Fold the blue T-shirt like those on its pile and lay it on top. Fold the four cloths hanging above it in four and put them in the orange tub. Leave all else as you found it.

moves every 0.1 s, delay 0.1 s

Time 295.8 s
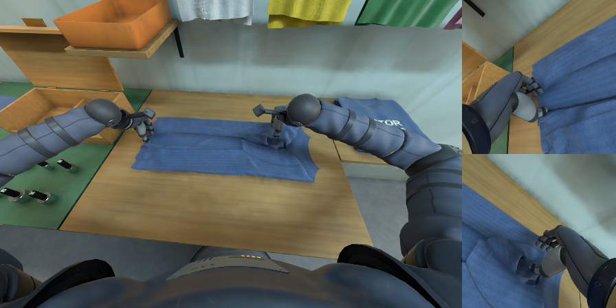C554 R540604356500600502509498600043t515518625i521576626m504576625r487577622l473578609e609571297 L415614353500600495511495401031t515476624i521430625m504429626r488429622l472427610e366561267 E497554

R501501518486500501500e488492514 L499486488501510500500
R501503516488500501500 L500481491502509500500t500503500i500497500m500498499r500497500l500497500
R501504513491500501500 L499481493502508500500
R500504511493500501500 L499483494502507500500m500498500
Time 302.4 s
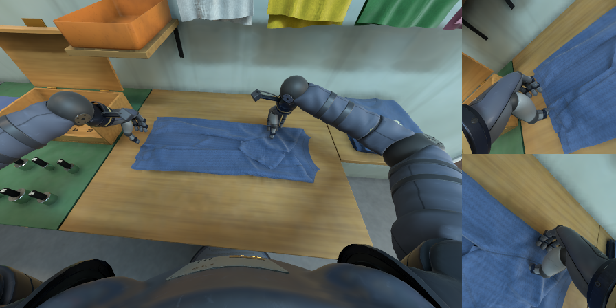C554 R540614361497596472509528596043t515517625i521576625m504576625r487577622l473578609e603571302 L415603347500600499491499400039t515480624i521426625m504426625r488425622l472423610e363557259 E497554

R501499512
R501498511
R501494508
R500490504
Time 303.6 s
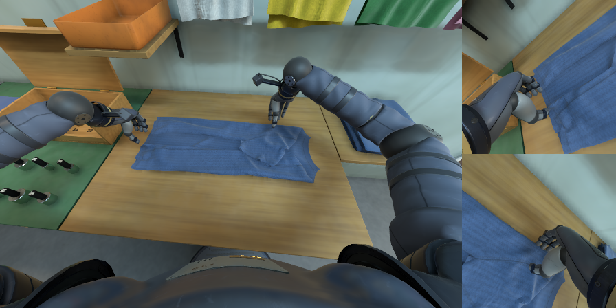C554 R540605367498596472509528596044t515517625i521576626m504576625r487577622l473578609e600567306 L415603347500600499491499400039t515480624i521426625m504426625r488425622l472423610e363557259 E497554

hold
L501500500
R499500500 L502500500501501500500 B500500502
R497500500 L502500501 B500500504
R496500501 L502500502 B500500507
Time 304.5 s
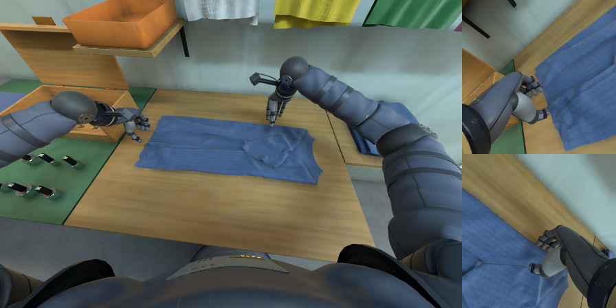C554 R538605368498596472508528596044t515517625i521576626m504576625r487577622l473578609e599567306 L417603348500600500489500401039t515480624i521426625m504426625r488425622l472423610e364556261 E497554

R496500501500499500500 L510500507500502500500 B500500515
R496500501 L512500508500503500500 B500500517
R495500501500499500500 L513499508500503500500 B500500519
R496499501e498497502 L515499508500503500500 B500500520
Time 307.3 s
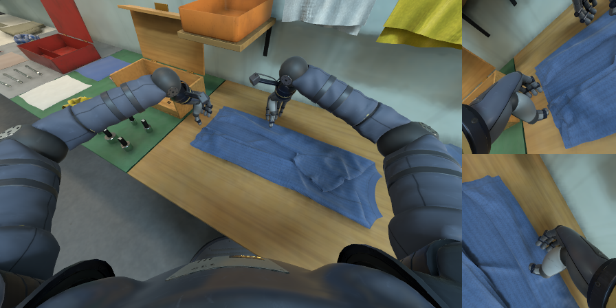C554 R538605368498596472508528596044t515517625i521576626m504576625r487577622l473578609e598567307 L471603370500600500452500412039t515480624i521426625m504426625r488425622l472423610e395563301 E497554

R504500499 L505500501
R504500498500501500500 L504500501
R504500498 L504499500
hold
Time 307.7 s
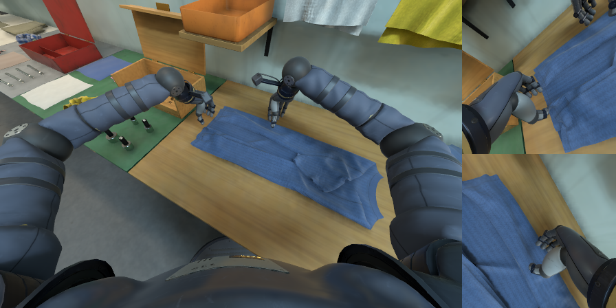C554 R540605367497596472509528596044t515517625i521576626m504576625r487577622l473578609e600567305 L474603370500600500451500413039t515480624i521426625m504426625r488425622l472423610e397563302 E497554

hold
hold
R493498504501498500500t500501500r500499500 L498500497500502500500r500501500
R485497509503495500500t500502500i500499500r500498500l500498500 L497500495500505500500r500502500l500502500
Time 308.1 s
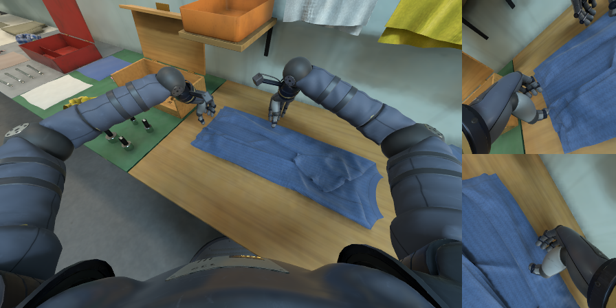C554 R540605367498596472509528596044t515517625i521576626m504576625r487577622l473578609e600567305 L474603370500600500451500413039t515480624i521426625m504426625r488425622l472423610e397563302 E497554

R475495515505493500500t500506499i500497499m500498499 L495500492500508500500t500495500i500503500m500501500
R468495520506491500500t500503500i500496500m500496500r500497500l500497500 L494500489500510500500t500497500m500503500r500503500
R465495521506490500500t500504499i500498500m500499500 L493500488500512500500t500497500m500501500r500502500l500502500
R466496521506491500500t500502500i500498500m500498500r500496500l500497500 L493501488500513499500t500493499i499504499m500503500r500503500l500503500
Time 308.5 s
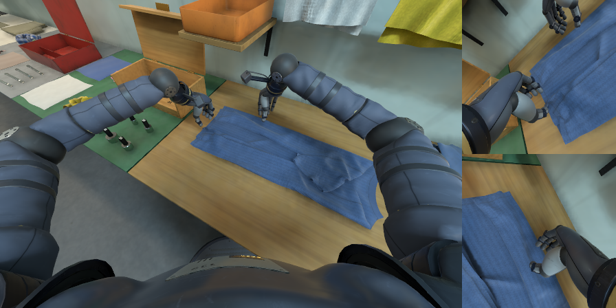C554 R527603376501598480495520598036t515522624i521573625m504573625r487574622l473575609e590566312 L472603365499600500438500421034t515477624i521429625m504428625r488428622l472425610e392563299 E497554

R467497521507492501500t500502500i500499500 L493501487500514499500t500499500i500501500m499500500
R467499521507492501500t500506499i500497499r500497500l500497500 L494501487500514500500t500496499i500503500m500501500r500502500l500503500
R468500520506493501500t500499500i500501500m500500501 L493501488500514500500t500501500i500501500m500503500
R469500520505494501500t500504500i500498500m500499500 L493502488499515500500t500497500m500501500
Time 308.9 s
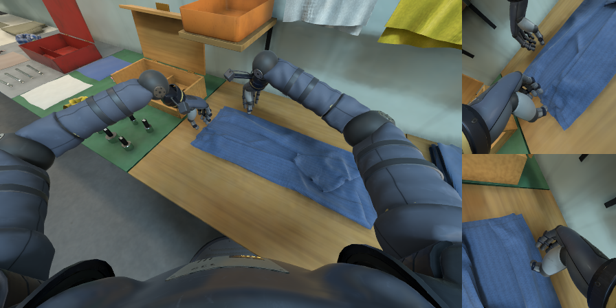C554 R514603384502599488485512598031t515526624i521571625m504573625r487570622l473573609e581566316 L469604361500600500425500434029t515474624i521431625m504429625r488430622l472429610e389564296 E497554

R471502519505495501500t500498501m500497500e474496508 L493503488499515500500t501492499i500503499m500502500
R472505517505495501500t500502500i500499500m500499499r500499500l500499500 L494505488500515500500t500500501i500501500
R475507516505496501500t500507499i500497500m500497500 L495507489500514500500t500504501i500500501
R477509516504497501500t500501500i500500501m500499500 L495508490500514500500m500501500
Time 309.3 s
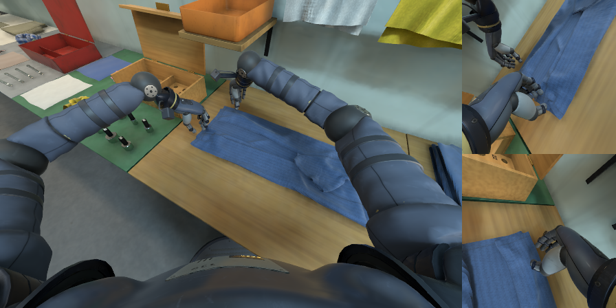C554 R502604393501600494477506597029t515526624i521570625m504571625r487569622l472572609e569565319 L466605355500600500412500453023t516470624i521433625m504431625r488431622l472429610e386565293 E497554

R480510514504498501500t500505499i500498500m500498500 L495508491500513500500i500499500
R483510511503498501500t500496501 L496508492500512500500t500501500
R489507508502499501500i500499500m500499500 L498506494500509500500
R493505505 L499503496500506500500
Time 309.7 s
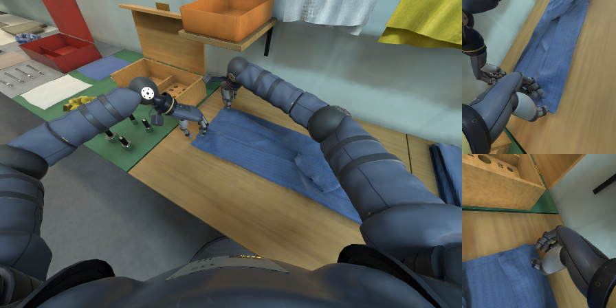C554 R494608398500600499474501596025t515529624i521568625m504569625r487569622l472571609e559566320 L464609352500600500405500470028t515475625i521432625m504432625r488431622l472429610e385567292 E497554

R496503502501500500500 L499502497
R499501501501500500500
L500500500
hold
Rt500499500 Ll500499500
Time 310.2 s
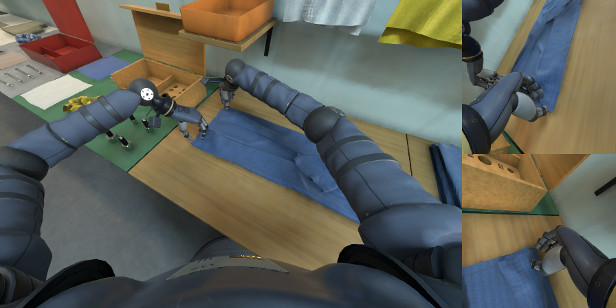C554 R492609400500600500474500596027t515526625i521568626m504569625r487569622l472571609e557567320 L464609351500600500404500473028t515475625i521432625m504432625r488431622l472429610e385568291 E497554

R500501499 L501501501
R500503498t500498500i500501500m500501500r500501500l500501500 L503503502t500501500i500499500m500499500r500499500e502497503
R501505497t500499500 L504505503
R501506497t500499500i500502500 L505506503t500502500i500498500m500498500l501499500
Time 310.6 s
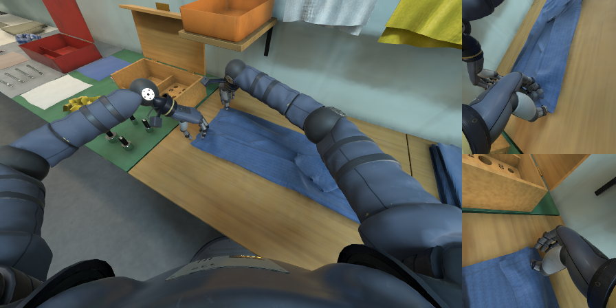C554 R492610399500600500473500596028t515525625i521568626m504569625r487569622l472571609e557567320 L465610352500600500404500473028t515475625i521432625m504432625r488431622l472429610e385568292 E497554

R501508497t500499500m500501500r500501500l500501500 L505507503t500501500i500499500r500499500
R500508498 L504508503
R500509499 L502510502
R500509499 L501510500
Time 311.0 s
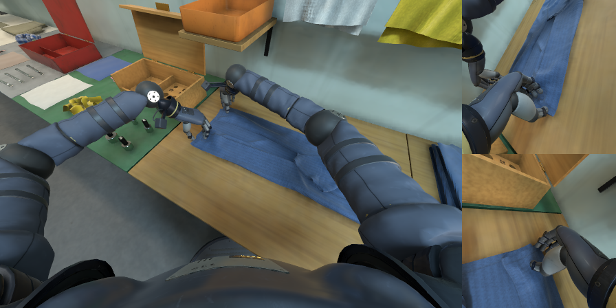C554 R492613398500600500474500596031t515524625i521570626m504570625r487571622l472572609e558569319 L467613353500600500404500473031t515476625i521430625m504430625r488429622l473428610e387569293 E497554

R500509499 L500509499
R500507500 L500507500
R500506500 L500505500
R500504500 L500504500
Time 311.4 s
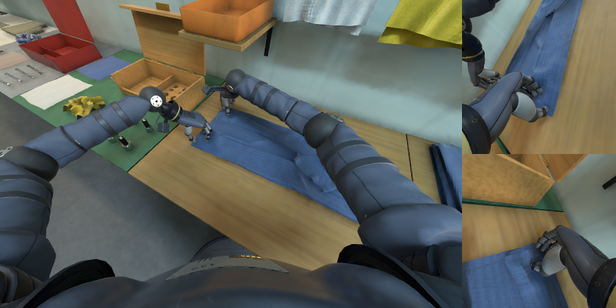C554 R492617398500600500474500596031t515524625i521570626m504570625r487571622l472573609e558571319 L467617353500600500404500473031t515476625i521430625m504430625r488429622l473428610e387570293 E497554

R500504500
Rt500499500 Lm500499501
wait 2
Rt501501500i500499500m500499500r500499500l500499500 L500504500t500499500i500501501m500501501r500502500l500501500
R501504499t501505499i500497499r500494500l500494500 L501504500499500501500t500494499i500501500r500505500l500505500
Rt501511498i500494499m500498500 Lt501487497i500505499m500502499r500505500
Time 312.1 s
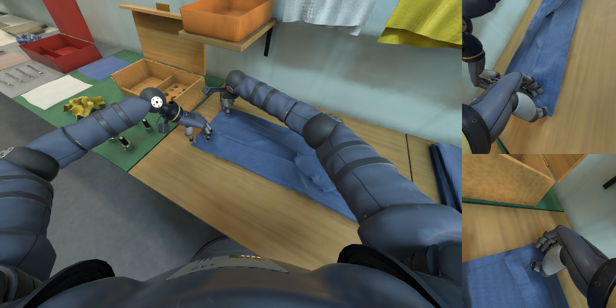C554 R492617398500600500474500596031t515524624i521570626m504570625r487571622l472572609e558571319 L467617353501600501404501473031t515476625i521431625m504431625r488430622l473428610e387571293 E497554

R501504499t502516496i500491498m500496499 L501504501t501481495i500508498m500504499r500505500l500505500
R501503499t502515496i500492498l500498500 L501503501
R500503499t501512497i500493499m500496499r500498500l500498500 L501503500i500506499m500503500r500502500
R500502499r500497500l500497500 Lt501496499i500504499m500502500r500502500l500502500
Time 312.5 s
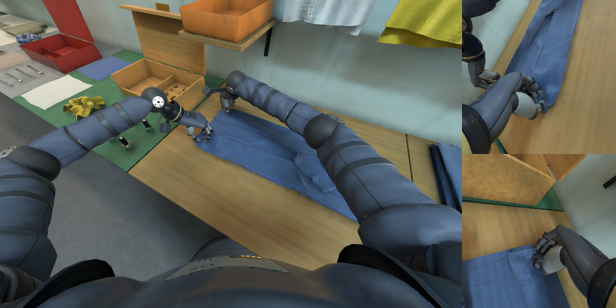C554 R492617397500600500474500596010t516538621i521562624m504566624r487565622l472566609e558572319 L468617354500600500404500473006t516458620i521438624m504435624r488436622l473434610e388571294 E497554

R501502498i500496500m500497500 L500502500i500504499m500502500r500503500l500503500
Rt501505499i500496499m500497500r500496500l500497500 L501502501t500498500m500502500
R501502499i500495499m500497500l500497500 L501502501t500497500r500502500
R501502498t500505499m500497500r500497500 L501502500i500503500m500502501l500501500
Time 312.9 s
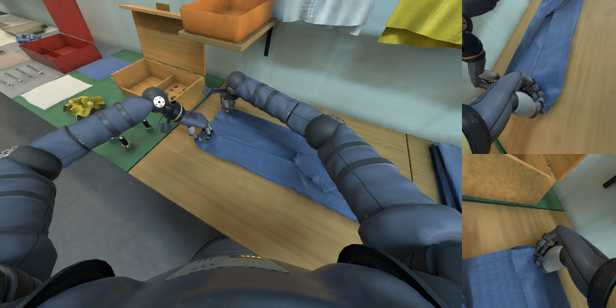C554 R493617397500600500473500596004t516542621i521559624m504563624r487562622l472563609e559572319 L468617354500600500404500473002t516457620i521441623m504438623r488439622l473437610e388571294 E497554

Rt500505499i499495499m500497500r500498500l500498500 L501502500r500502500l500502500
R501503499t500505498r500498499l500498500 L501502501t500496498i499504499m500502500
R501503499t501506498i499494498m500497499r500497499l501497500 L501503501t500495498i499505499m500503500r500503500l500503500
R501502498 L501503501
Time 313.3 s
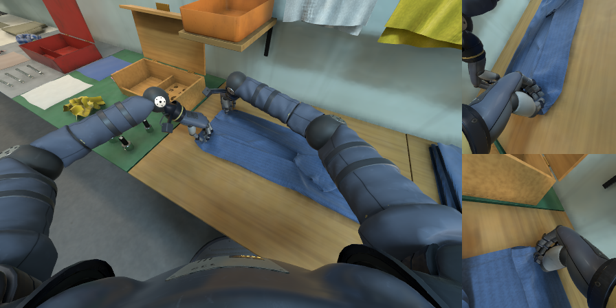C554 R493617396500600501473499596001t516543621i520558624m504560624r487558622l472560609e560572319 L469617354500600500404500473001t516456621i521441624m504440624r488441622l473439610e389571295 E497554

Rr500498500 L501502501
R501503499t501506498m500498500 Lt501493498
Ri500493498 Li500505499m500502500r500501500l500501500
L500503500
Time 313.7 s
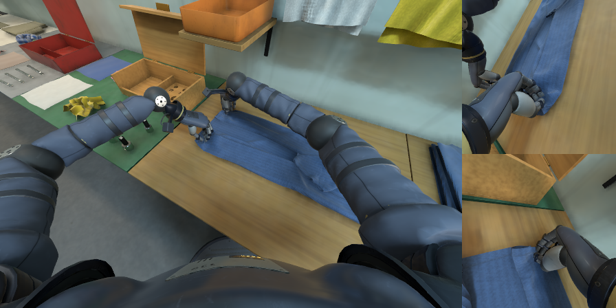C554 R493617396500600501474499596000t516543621i521558624m504559624r487556622l473558609e560572319 L469617354500600500404500473000t516457621i520442625m504441624r488443622l472441610e389571295 E497554

Rr500499500l500499500 Li500506498
Rt501507498m500498499 Lt501492497m500503499r500501500l500501500
Ri500493498 L500503500i500506498
Rr500499500
Ri500492498m501497500l500499500
Rt501508497r500499500
Rr500499500
Ri499491497m500497499r500498500l500499500
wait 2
R501499500 L500499499
R501495500t501509497 L500495498
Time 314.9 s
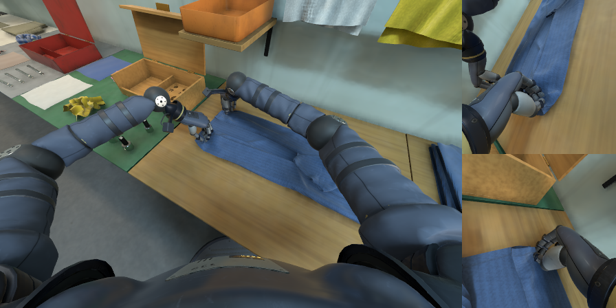C554 R493617396500600501474499596000t516543622i521558625m504557624r487554622l473556609e560572319 L469617354500600500404500473000t516457621i521442625m504442624r488444622l472442610e389571295 E497554

R502489500e502491503 L499489498
R502484500l500499500 L499484498r500501500l500501500
R503481500t501509496m500498499r500499500 L502482497
R504483499i500490497 L504483497
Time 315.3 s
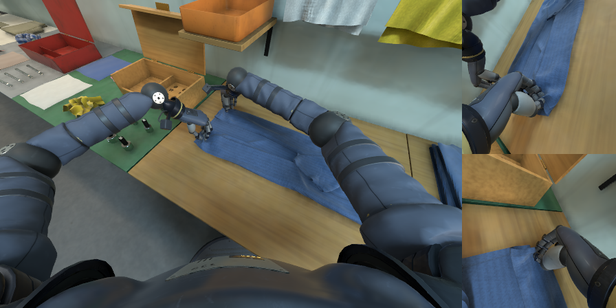C554 R494613396500600500474500596000t516544622i521558625m504556624r487553622l473555609e561569319 L469613353500600500404500473000t516457621i521442625m504441624r488444622l472442610e389569294 E497554

R506485498m500498499 L505485497
R507488498 L506487497
R506491498 L506491497
R504494498 L504494498
